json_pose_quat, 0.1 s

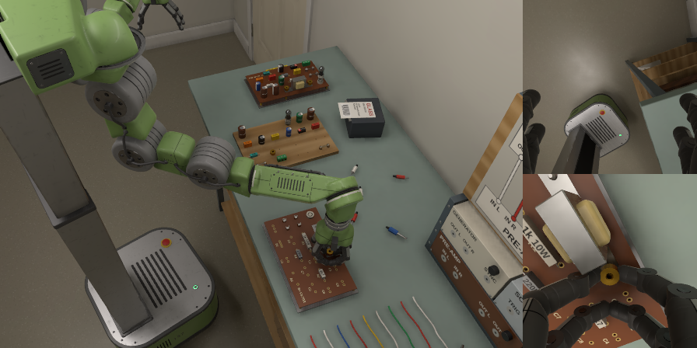R 384 -571 45, -6 -6 -100, 72 -69 0, 12, tips 18 -14 146, 18 14 146, -18 5 143, -18 -6 143. L 441 446 191, 0 0 -100, 80 -60 0, 126, tips 18 74 147, 18 -74 147, -18 -74 147, -18 74 147. Base. Camera -102 -962 1124, 36 52 -77, 82 -58 -1
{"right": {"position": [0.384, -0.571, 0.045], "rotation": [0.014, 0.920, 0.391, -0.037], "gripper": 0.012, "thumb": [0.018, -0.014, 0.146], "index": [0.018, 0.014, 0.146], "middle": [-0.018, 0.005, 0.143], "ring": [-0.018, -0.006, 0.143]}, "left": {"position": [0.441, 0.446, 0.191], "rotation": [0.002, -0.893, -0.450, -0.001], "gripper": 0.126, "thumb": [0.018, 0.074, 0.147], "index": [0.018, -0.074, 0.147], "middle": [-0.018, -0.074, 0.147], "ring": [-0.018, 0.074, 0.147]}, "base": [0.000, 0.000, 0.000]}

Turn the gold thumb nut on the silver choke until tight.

{"right": {"position": [0.383, -0.570, 0.046], "rotation": [0.012, 0.937, 0.346, -0.038], "gripper": 0.014, "thumb": [0.018, -0.016, 0.146], "index": [0.018, 0.015, 0.146], "middle": [-0.018, 0.007, 0.143], "ring": [-0.018, -0.008, 0.143]}, "left": {"rotation": [0.001, -0.893, -0.450, -0.001]}}
